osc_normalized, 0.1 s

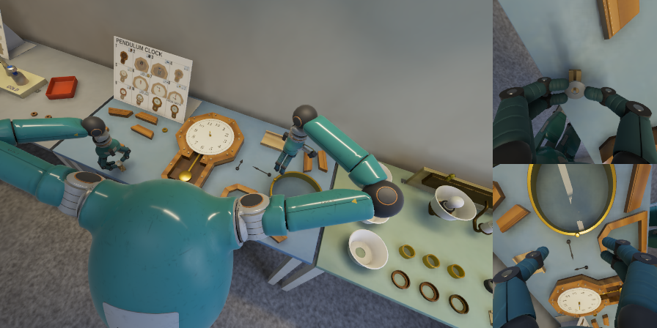R 352 -348 198, 0 1 -100, -85 53 0, 80, tips 0 -49 145, 12 48 146, -12 48 146. L 342 359 35, 1 1 -100, 77 -64 0, 21, tips 0 21 130, 12 -16 130, -12 -17 131. Base. Camera -173 -200 907, 57 1 -82, 11 -99 7

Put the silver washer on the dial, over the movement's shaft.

[0.000, 0.000, 0.000, 0.000, 0.000, 0.000, -0.27, 0.000, 0.000, 0.000, 0.000, 0.000, 0.000, 0.000, 0.000, 0.000, 0.040, -0.071, 0.095, 0.000, 0.000, 0.000, 0.91, 0.000, 0.000, 0.000, 0.000, 0.000, 0.000, 0.000, 0.000, 0.000, 0.000, 0.000, 0.000]
